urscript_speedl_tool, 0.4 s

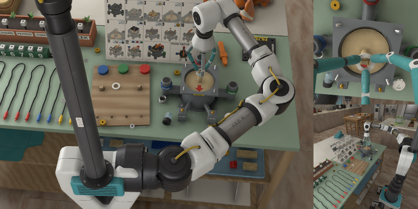R 143 1245 1031, 0 100 1, 87 0 -50, 22, tips 0 -17 198, 15 8 199, -16 9 199. Base. Camera 1411, -2 82 57, 100 2 0

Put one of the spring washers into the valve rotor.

speedl(in_tool([0.000, -0.001, 0.023, 0.00, 0.00, 0.00]), a=5)
rq_move(245)
set_thumb([0.000, 0.000, 0.000])
set_index([0.000, 0.000, 0.000])
set_middle([0.000, 0.000, 0.000])
set_base([0.000, 0.000, 0.000])
